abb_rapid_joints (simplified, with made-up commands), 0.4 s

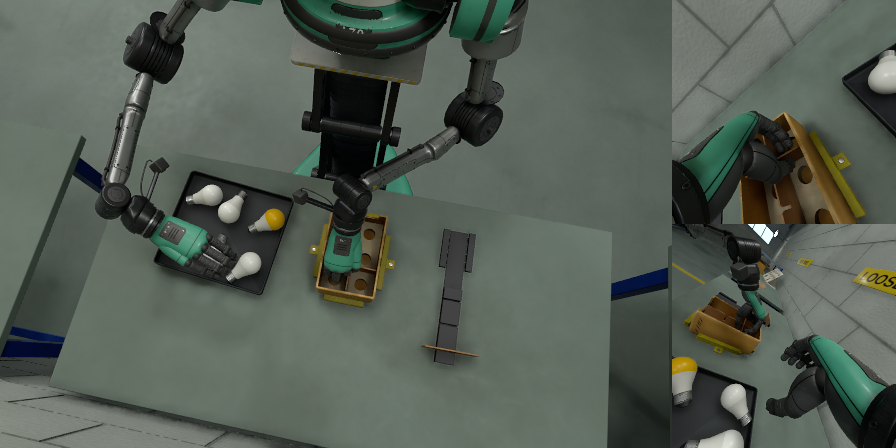R joints 26 42 -20 83 100 -72 -71, 492 -204 1030, 10 36 -93, 24 89 37, 64, tips 15 7 125, 21 86 126, 4 87 125, -12 87 122, -28 89 109. L joints 14 13 -42 103 -5 -79 44, 439 34 923, -3 0 -100, -100 0 3, 15, tips 15 -32 124, 24 -62 126, 6 -62 125, -10 -40 66, -22 -40 59. Torso joints 418. Base. Camera 651 85 1941, -28 -6 -96, -20 98 -1
T_ROB_R: MoveAbsJ [26.1,41.7,-20.1,83.0,100.2,-72.3,-70.5], v10, fine, tool0;
T_ROB_R: g_MoveTo 63.8;
T_ROB_R: Set_thumb [15.0,7.5,124.5];
T_ROB_R: Set_index [21.0,85.9,125.7];
T_ROB_R: Set_middle [4.1,86.7,125.4];
T_ROB_R: Set_ring [-12.4,87.3,121.7];
T_ROB_R: Set_little [-27.6,88.8,109.3];
T_ROB_L: MoveAbsJ [14.3,13.3,-41.6,102.9,-4.9,-78.7,44.2], v10, fine, tool0;
T_ROB_L: g_MoveTo 15.2;
T_ROB_L: Set_thumb [14.9,-32.0,124.2];
T_ROB_L: Set_index [24.0,-62.3,126.1];
T_ROB_L: Set_middle [6.4,-62.0,124.8];
T_ROB_L: Set_ring [-9.7,-40.2,65.9];
T_ROB_L: Set_little [-21.7,-39.6,59.0];
Set_torso [418.2];
Set_base [0.0,0.0,0.0];

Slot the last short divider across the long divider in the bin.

T_ROB_R: g_MoveTo 64.2;
T_ROB_R: Set_thumb [15.2,6.8,124.4];
T_ROB_R: Set_index [21.0,85.7,125.6];
T_ROB_R: Set_middle [4.1,86.5,125.3];
T_ROB_R: Set_ring [-12.4,87.2,121.7];
T_ROB_R: Set_little [-27.5,89.5,109.1];
T_ROB_L: g_MoveTo 15.7;
T_ROB_L: Set_thumb [15.0,-31.3,124.6];
T_ROB_L: Set_index [23.8,-63.0,125.9];
T_ROB_L: Set_middle [6.5,-61.4,124.9];
T_ROB_L: Set_ring [-9.7,-40.3,66.1];
T_ROB_L: Set_little [-21.6,-39.6,59.1];
Set_base [0.2,0.0,0.0];
